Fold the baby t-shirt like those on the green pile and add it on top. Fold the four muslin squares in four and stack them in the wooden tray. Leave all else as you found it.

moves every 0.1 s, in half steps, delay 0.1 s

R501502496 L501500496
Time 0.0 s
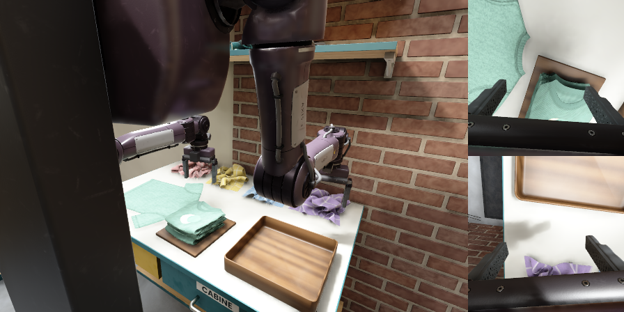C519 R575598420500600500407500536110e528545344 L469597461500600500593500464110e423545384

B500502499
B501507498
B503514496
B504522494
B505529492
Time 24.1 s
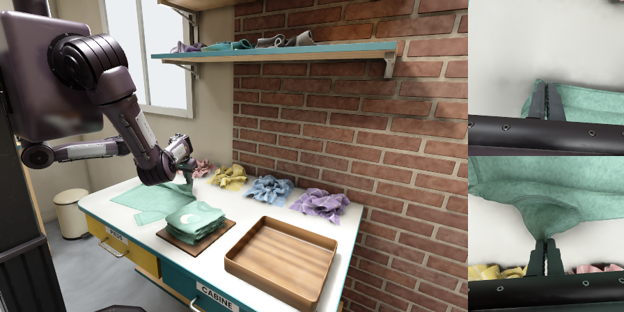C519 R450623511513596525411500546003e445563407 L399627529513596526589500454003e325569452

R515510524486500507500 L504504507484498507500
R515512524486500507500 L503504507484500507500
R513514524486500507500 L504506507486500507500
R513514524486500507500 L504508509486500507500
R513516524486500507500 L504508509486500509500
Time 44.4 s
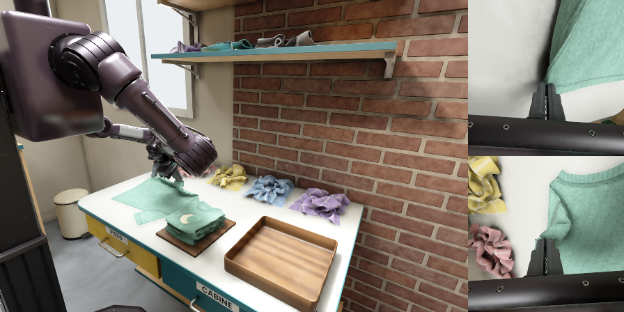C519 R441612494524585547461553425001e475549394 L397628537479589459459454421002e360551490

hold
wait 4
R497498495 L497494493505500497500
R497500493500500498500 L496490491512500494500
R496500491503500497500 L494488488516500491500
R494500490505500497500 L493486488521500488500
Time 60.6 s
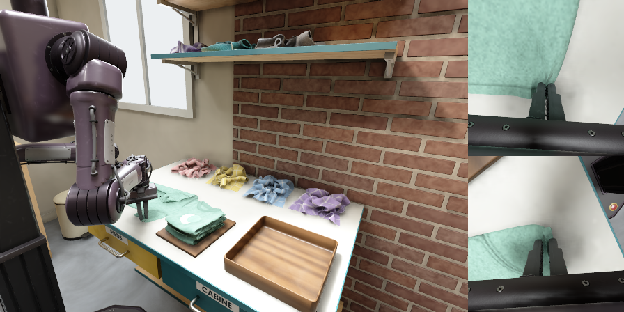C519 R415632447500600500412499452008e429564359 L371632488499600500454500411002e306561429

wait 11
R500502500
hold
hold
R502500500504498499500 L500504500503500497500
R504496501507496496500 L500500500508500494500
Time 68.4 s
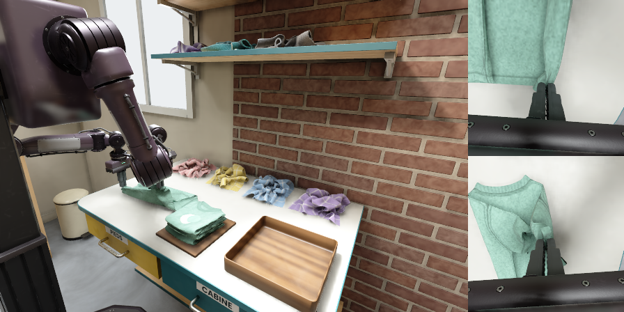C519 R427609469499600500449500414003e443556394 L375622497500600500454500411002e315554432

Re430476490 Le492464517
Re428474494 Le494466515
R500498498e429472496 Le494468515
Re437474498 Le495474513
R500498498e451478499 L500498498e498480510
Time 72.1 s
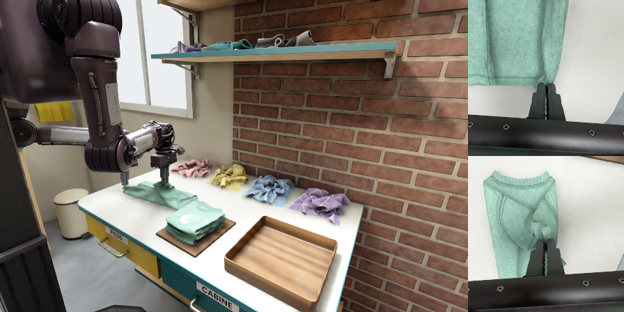C519 R430608477497600495463494407003e424547389 L376621500494599488455486412002e323546439

R513508522495484503500 L504502507486500507500
R513514524495484505500 L504504507486500509500
R511516523497484505500e503494548 L504506507486500509500
R510518519497484505500e510492545 L503506507486500507500
R510520517495486503500e519490541 L503506505486500507500
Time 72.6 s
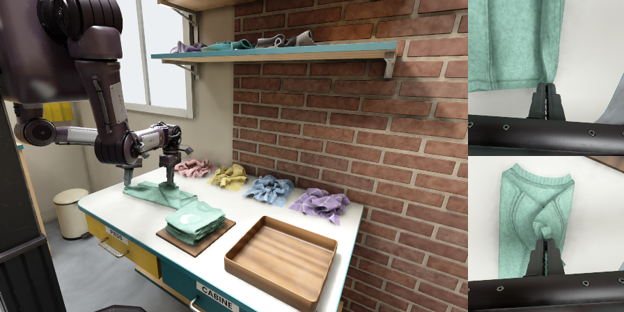C519 R434612483494599489479488403003e423546400 L378623502486596474457471415002e333547446

R509520516495486505500 L503506503486500507500
R509526512496482507500 L503506503486500507500
R508528510496480509500 L503506503486500507500
R506524510496484507500 L501508504486500507500
R503524507496486507500 L500508502486500509500
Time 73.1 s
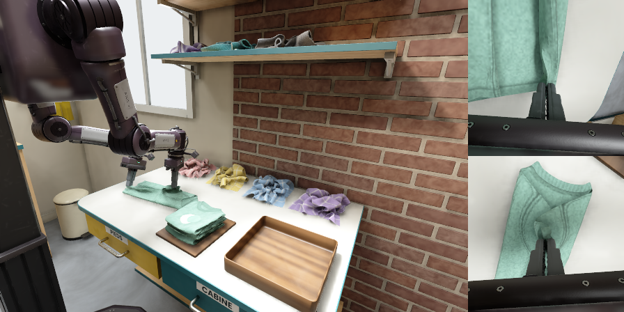C519 R436618488491598483494482402003e428543410 L379625504480590461459456420002e341546454

R501524502495486505500 L500508500486500509500
R501524502497486505500e525482541 L500506500486500507500
R502520500497488505500 L499504498488500506500
R502516499497490503500 L500504498493500504500
R500508498500494502500
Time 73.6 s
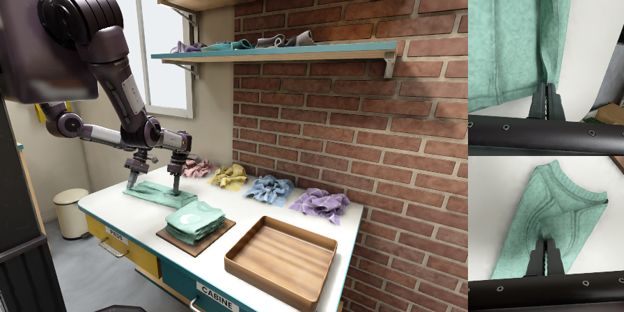C519 R437625489488597477507478403003e432539419 L379628504474583450463444426002e346544464

hold
L499498496500500500500
hold
L500498498
hold
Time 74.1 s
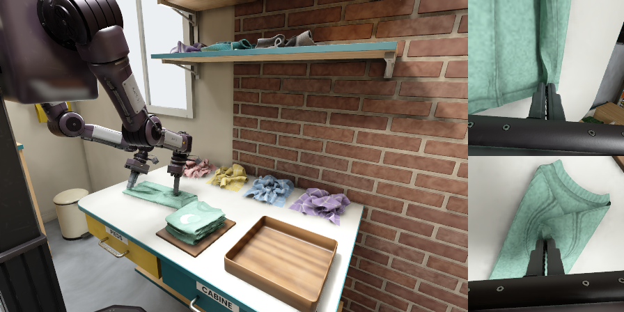C519 R437626489488597477508478403003e433539420 L379628504474582449463443427002e347544465

L500498500
L500500500
R499498496
R499498496
hold
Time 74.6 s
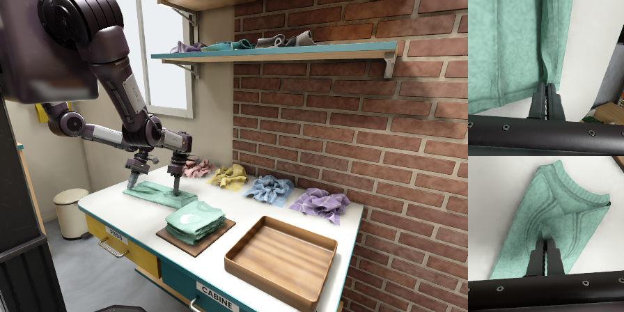C519 R437626489488597477508478403003e433539420 L379628504474582449463443427002e347544465

hold
R500498500 L500498500502500499500
R500498502503502497510 L500498502505500495510
R498498501507504496504 L501500502510500494505
R498500500509502496507 L501502502512500494508
R500498502509500496500 L501500502514500493500
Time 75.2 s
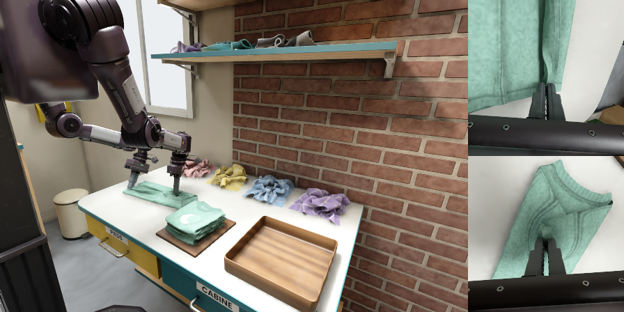C519 R437626490491598482506482402013e433540418 L379628506477586455461450423002e345545462

R499500504507500496500 L501498502514500493513
R501500504507500496503 L503500503512500493500
R501500506509500496509 L503500503512500493507
R499500506509500496500 L503498505514500493500
R499498506509500498503 L503498505514500493504
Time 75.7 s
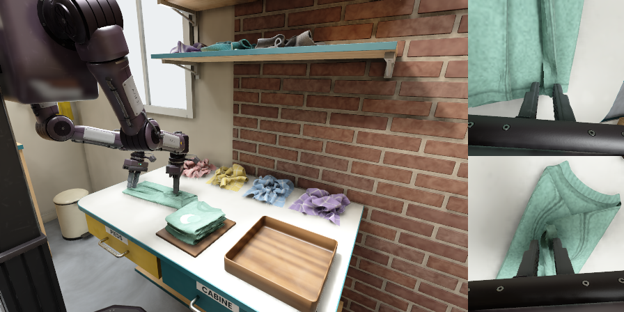C519 R437626492494599488506489401019e433541415 L380629507483592465458461418019e341546458

R499500506507500497500 L503500507514500493500
R498500508507500496500 L504498509514500493500
R500498510507500496500 L504498509512500494500
R500498510507500497500 L506498510512500494500
R501498513507500497500 L506498510514500493500
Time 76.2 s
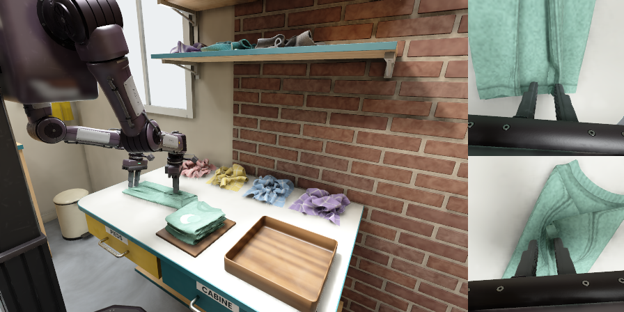C519 R436626495498600495505495400022e435542413 L381628510489597477456474414023e336547455

R499498514505500497500 L506496512514500493500
R499498512505500497500 L506496510512500494500
R500500508 L504498507507500496500
R499500504502500499500 L503498505
hold
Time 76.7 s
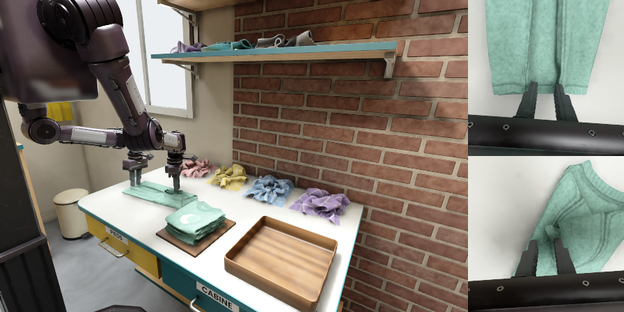C519 R436626498500600499505499400022e436541414 L383628513494599487455485412023e332547453

R500498498
hold
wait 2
R501496496 L499498496
L499498496502500500500
R499498496
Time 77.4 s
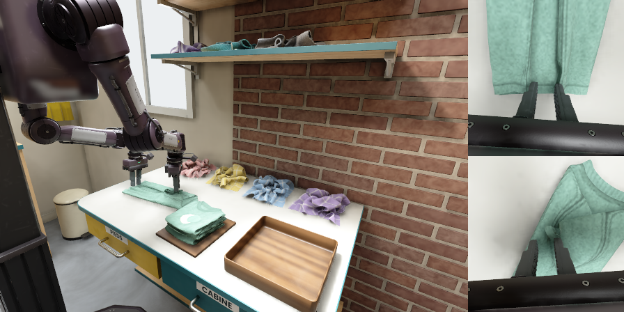C519 R436626498500600500505500400022e436541414 L383628513494599487455485412023e332547453

hold
hold
R500498498
R500488500500500500505 L502488499503500497504
R501472502 L504472499510500494500
R499452504502500500509 L507452496514500493508
